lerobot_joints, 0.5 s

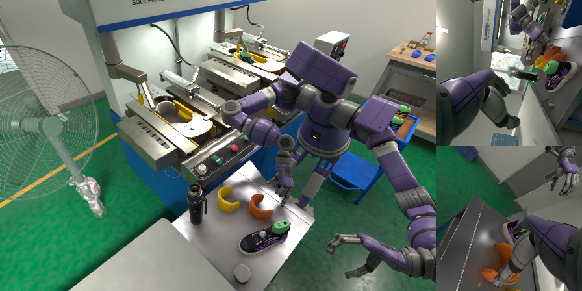R joints 104 28 -95 128 34 -72 35, 429 40 87, 38 -18 -91, 43 90 0, 72, tips 15 -12 123, 15 105 124, 6 43 74, -10 40 66. L joints 80 53 -20 65 119 -82 -108, 606 333 251, 66 -38 -64, 17 92 -36, 57, tips 15 -11 124, 21 -83 125, 4 -83 125, -12 -84 122. Torso joints 425. Camera 1021 241 887, -53 -50 -68, -71 71 3
{"right_j1.pos": 104.4, "right_j2.pos": 28.1, "right_j3.pos": -94.8, "right_j4.pos": 128.2, "right_j5.pos": 33.7, "right_j6.pos": -71.9, "right_j7.pos": 35.0, "right_grip.pos": 75, "right_thumb_x.pos": 14.9, "right_thumb_y.pos": -12.5, "right_thumb_z.pos": 122.7, "right_index_x.pos": 14.8, "right_index_y.pos": 105.3, "right_index_z.pos": 123.7, "right_middle_x.pos": 6.5, "right_middle_y.pos": 43.5, "right_middle_z.pos": 73.9, "right_ring_x.pos": -10.0, "right_ring_y.pos": 40.1, "right_ring_z.pos": 65.9, "left_j1.pos": 80.3, "left_j2.pos": 53.1, "left_j3.pos": -20.5, "left_j4.pos": 64.6, "left_j5.pos": 119.0, "left_j6.pos": -81.7, "left_j7.pos": -108.2, "left_grip.pos": 60, "left_thumb_x.pos": 14.7, "left_thumb_y.pos": -10.6, "left_thumb_z.pos": 124.3, "left_index_x.pos": 21.0, "left_index_y.pos": -82.7, "left_index_z.pos": 125.0, "left_middle_x.pos": 4.4, "left_middle_y.pos": -83.2, "left_middle_z.pos": 125.2, "left_ring_x.pos": -12.4, "left_ring_y.pos": -83.5, "left_ring_z.pos": 121.6, "t1.pos": 425.4}

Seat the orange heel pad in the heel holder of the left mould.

{"right_j1.pos": 99.5, "right_j2.pos": 28.6, "right_j3.pos": -97.2, "right_j4.pos": 122.0, "right_j5.pos": 28.1, "right_j6.pos": -66.2, "right_j7.pos": 33.2, "right_grip.pos": 75, "right_thumb_x.pos": 15.0, "right_thumb_y.pos": -11.8, "right_thumb_z.pos": 122.6, "right_index_x.pos": 14.8, "right_index_y.pos": 105.4, "right_index_z.pos": 123.6, "right_middle_x.pos": 6.5, "right_middle_y.pos": 43.7, "right_middle_z.pos": 73.6, "right_ring_x.pos": -10.1, "right_ring_y.pos": 40.7, "right_ring_z.pos": 65.1, "left_j1.pos": 80.3, "left_j2.pos": 53.1, "left_j3.pos": -20.5, "left_j4.pos": 64.6, "left_j5.pos": 119.1, "left_j6.pos": -81.7, "left_j7.pos": -108.2, "left_grip.pos": 60, "left_thumb_x.pos": 14.8, "left_thumb_y.pos": -10.8, "left_thumb_z.pos": 124.2, "left_index_x.pos": 20.7, "left_index_y.pos": -82.7, "left_index_z.pos": 124.9, "left_middle_x.pos": 4.4, "left_middle_y.pos": -83.3, "left_middle_z.pos": 125.2, "left_ring_x.pos": -12.4, "left_ring_y.pos": -83.1, "left_ring_z.pos": 121.6, "t1.pos": 425.4}
